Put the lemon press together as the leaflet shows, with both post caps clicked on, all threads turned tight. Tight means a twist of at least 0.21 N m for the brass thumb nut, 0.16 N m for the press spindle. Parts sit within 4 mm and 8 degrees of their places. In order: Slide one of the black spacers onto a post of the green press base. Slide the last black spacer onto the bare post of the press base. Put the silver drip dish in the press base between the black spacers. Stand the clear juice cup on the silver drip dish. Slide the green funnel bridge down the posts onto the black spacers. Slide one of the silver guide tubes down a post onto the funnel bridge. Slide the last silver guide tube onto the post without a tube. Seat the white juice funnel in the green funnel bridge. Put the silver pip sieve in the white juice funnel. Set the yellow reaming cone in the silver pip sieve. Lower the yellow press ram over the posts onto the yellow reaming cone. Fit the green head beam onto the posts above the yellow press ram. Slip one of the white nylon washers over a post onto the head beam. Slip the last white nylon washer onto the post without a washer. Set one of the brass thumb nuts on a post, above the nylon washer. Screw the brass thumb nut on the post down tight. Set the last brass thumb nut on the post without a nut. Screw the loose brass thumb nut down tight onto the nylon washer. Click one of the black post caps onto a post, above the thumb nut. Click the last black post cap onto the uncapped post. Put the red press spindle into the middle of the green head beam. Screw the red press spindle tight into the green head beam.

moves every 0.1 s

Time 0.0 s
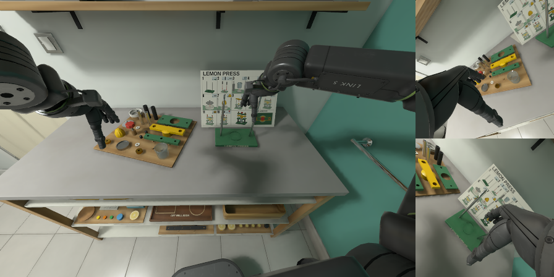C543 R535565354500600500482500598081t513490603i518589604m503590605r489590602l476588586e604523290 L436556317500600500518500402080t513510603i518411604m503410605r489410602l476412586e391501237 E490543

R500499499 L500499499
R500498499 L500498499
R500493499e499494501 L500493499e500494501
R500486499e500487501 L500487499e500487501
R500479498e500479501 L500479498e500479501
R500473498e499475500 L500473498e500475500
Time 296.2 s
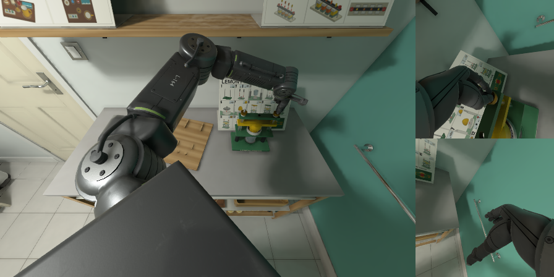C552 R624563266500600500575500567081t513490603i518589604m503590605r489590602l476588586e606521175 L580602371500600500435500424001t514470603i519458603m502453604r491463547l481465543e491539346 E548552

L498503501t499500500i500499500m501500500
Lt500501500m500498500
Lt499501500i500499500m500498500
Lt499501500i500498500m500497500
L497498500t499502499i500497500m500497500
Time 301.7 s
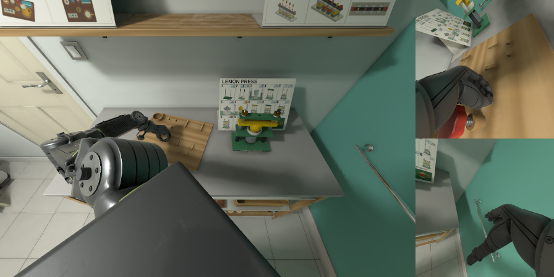C552 R625563266500600500575500567081t513490603i518589604m503590605r489590602l476588586e606521174 L438658372500600500405500470009t513472604i520452605m506450605r491467555l482467550e404581303 E548552

Lt501486495i499505498m499506497l501500498
hold
Lt501489496i498506498r500500498l501500498
L500497499r500500498
L503487499r500500498l500500498
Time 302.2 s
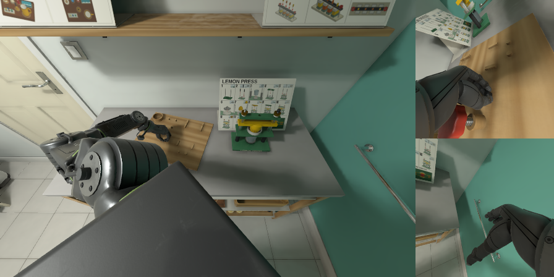C552 R625563266500600500575500567081t513490603i518589604m503590605r489590602l476588586e606521174 L438658372500600500405500469007t513471604i520452605m505450605r492467552l482467547e404581303 E548552

L509474498
L523464498500499499500r500500498l500500498
L537459498
L548459498500498500500
L554460498500498500500r500499498l500499498
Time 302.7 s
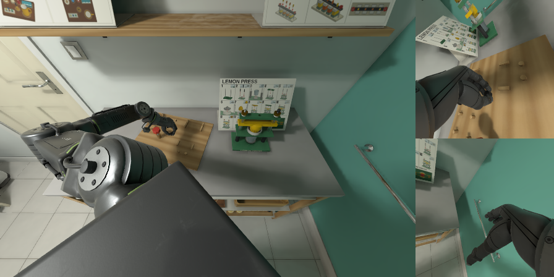C552 R625563267500600500575500567081t513490603i518589604m503590605r489590602l476588586e606521175 L452642372499600500405499468007t513471604i519452605m505450605r492467550l482466545e401572304 E548552

L556462498500497499500
L556463498500497499500
L556464498500497499500e509484523
L557464498500497499500
L557464499500497499500t500489497r500499499l500499500e517479532
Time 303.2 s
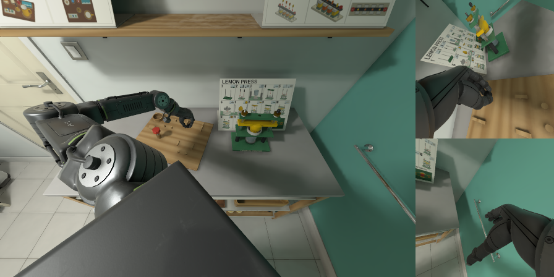C552 R625563266500600500575500567081t513490603i518589604m503590605r489590602l476588586e606521174 L477626372500600500407500463007t513471604i519452605m505450605r492466548l482466543e403563313 E548552

L557465499500497499500e520478534
L558467498500497499500e525482535
L558467498500497500500
L558466499500497500500r500499500
L558467499500497499500
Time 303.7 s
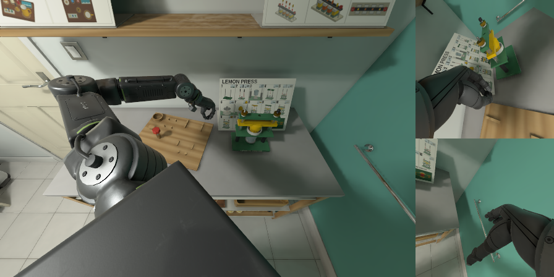C552 R625563266500600500575500567081t513490603i518589604m503590605r489590602l476588586e606521174 L502611371499600500409499459007t512471604i519452605m505450605r492465547l482465543e414555328 E548552

L558467499500497499500
L558468499500497499500
L559468499500497500500
L559469499501497500500
L556473498e551476522
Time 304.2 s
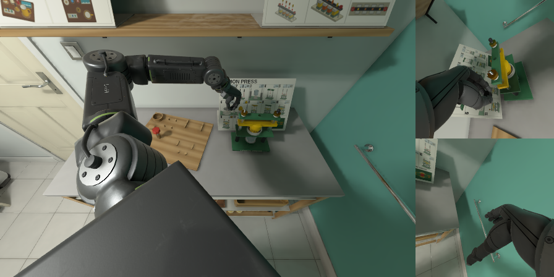C552 R624563266500600500575500567081t513490603i518589604m503590605r489590602l476588586e606521174 L528598372499600500411499455007t512471604i519452605m505450605r492464547l482465543e433545342 E548552

L551478499501498499500e548479517
L537489499e536485511
L522500499
L509505499
L502504499
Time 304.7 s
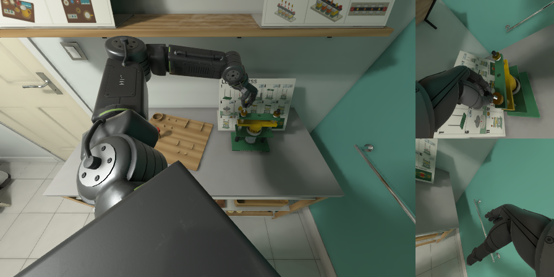C552 R624563266500600500575500567081t513490603i518589604m503590605r489590602l476588586e606521174 L541595372500600500411500454007t512471604i519452605m505450605r492464547l482465543e447540347 E548552

L500501499
hold
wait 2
L499501499
L499502499
L499504499
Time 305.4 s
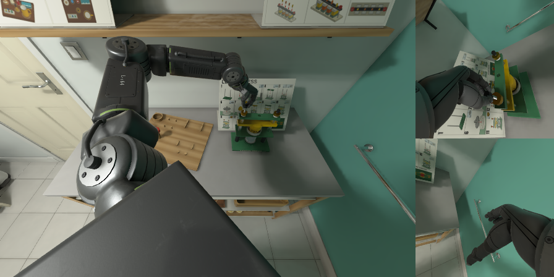C552 R624563266500600500575500567081t513490603i518589604m503590605r489590602l476588586e606521174 L542596372500600500411500454007t512471604i519452605m505450605r492464547l482465543e448540347 E548552

L499505499
L500506499
L500506499
L500506499
L499506499
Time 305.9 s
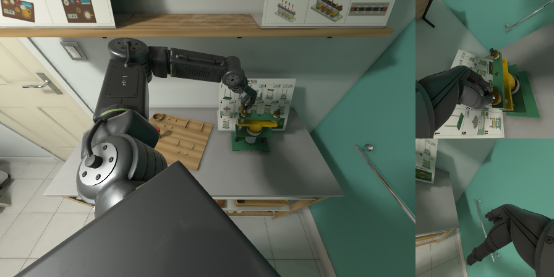C552 R624563266500600500575500567081t513490603i518589604m503590605r489590602l476588586e606521174 L542599372500600500411500454007t512471604i519452605m505450605r492464547l482465543e448541347 E548552

L499506499
L499505499
hold
hold
hold
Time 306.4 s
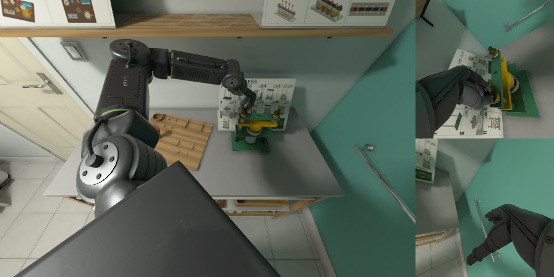C552 R624563266500600500575500567081t513490603i518589604m503590605r489590602l476588586e606521174 L542601372500600500411500454007t512471604i519452605m505450605r492464547l482465543e448542347 E548552

Lt501486495i499506498m500507497
L499502499t502479491i498510496m500510495
L499504499t503476489i498512495m500512494
L499506499
L499508499m500513494
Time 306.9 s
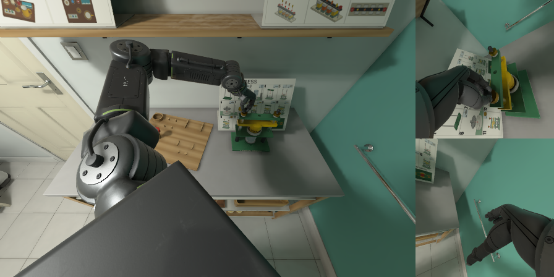C552 R624563266500600500575500567081t513490603i518589604m503590605r489590602l476588586e606521174 L542602372500600500411500454005t512469604i520453605m505450605r492464547l482465543e448542348 E548552

Lt503478491m499513494
L500506499
hold
hold
Lt504477490
L499506500
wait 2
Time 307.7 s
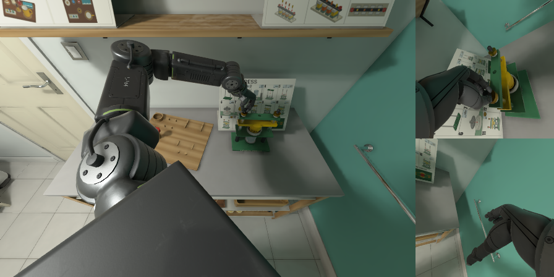C552 R625563266500600500575500567081t513490603i518589604m503590605r489590602l476588586e606521175 L542602372500600501411501454004t511470604i520454604m504452604r492464547l482465543e449542348 E548552

L499505500t503486495i499505498m500506497
L499504500t500499500i500501500m500501500
Lt500501500i500499500m500499500
Lt500501500i500498500m500498500
Lt500501500i500498500m500498500
L498498499t500502500i500497500m500497500
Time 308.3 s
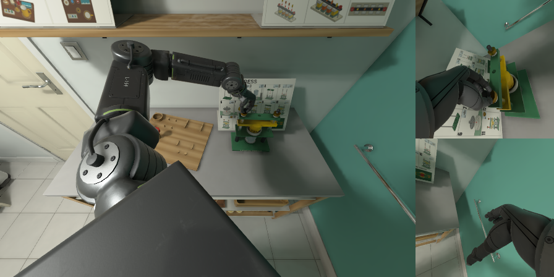C552 R624563266500600500575500567081t513490603i518589604m503590605r489590602l476588586e606521174 L542603372500600500411500454009t510473604i520453604m504450604r492464547l482465543e449542348 E548552

L496486499500499500500t501506500i500490501m500493501r500501502l500500501
L492474500500498500500t502506500i500488501m501493501r500501503l500502504
L474473501500495500500l500501503
L454481501500492500500t501501500i500497500m501499500r500501505l501502504
L440494502500490500500t500506500i500496500m501494500l501501503
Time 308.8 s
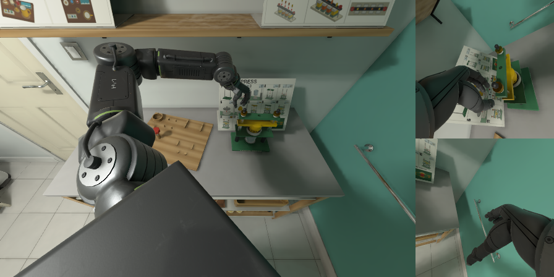C552 R624563266500600500575500567081t513490603i518589604m503590605r489590602l476588586e605521174 L531595372500600500415501448024t512479604i520441605m505443605r492466552l482467547e440542345 E548552

L434505503500489500500t500511500i500491500m500489500r500501504
L432514504499487500500t500516500i500485500m500484500
L433518504499486501500l500500501
L434520503499485501500l500500501
L434521503500485501500e459525461
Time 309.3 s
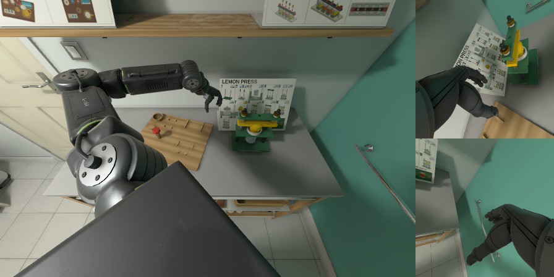C552 R625563266500600500575500567081t513490603i518589604m503590605r489590602l476588586e606521174 L502601374501600500427500431056t512495604i520426605m505426605r492467555l482467550e417552331 E548552

L434522503500484501500r500500501e463525459
L435523503500484501500
L436524503499484501500
L436525503500484501500
L436525503500484501500e479514460
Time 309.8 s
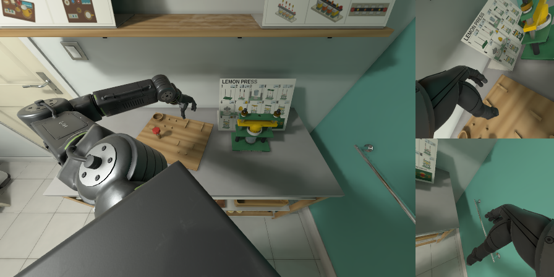C552 R625563266500600500575500567081t513490603i518589604m503590605r489590602l476588586e606521174 L474612377500600500446500416057t512496604i520426605m505426605r492467556l482467550e403561313 E548552

L436525502500484500500e482514460
L436525502500485500500e486511464
L437526503500485500500e489508468
L437527503500486501500e491506471
L438528503500487501500e494506476
